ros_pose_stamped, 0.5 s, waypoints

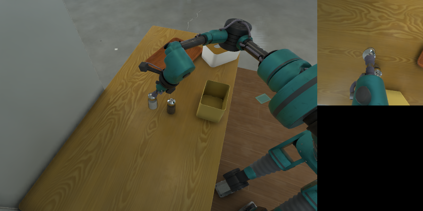R 389 -463 136, 40 -30 -87, -42 -90 12, 0. Camera 516 -80 638, -20 -54 -82, -92 40 -4
pose: {position: {x: 0.3885, y: -0.4632, z: 0.1359}, orientation: {x: 0.946, y: -0.195, z: 0.233, w: 0.109}}
gripper: {position: 0.0000}

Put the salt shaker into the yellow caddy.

pose: {position: {x: 0.3295, y: -0.4515, z: 0.2086}, orientation: {x: 0.957, y: -0.149, z: 0.231, w: 0.095}}
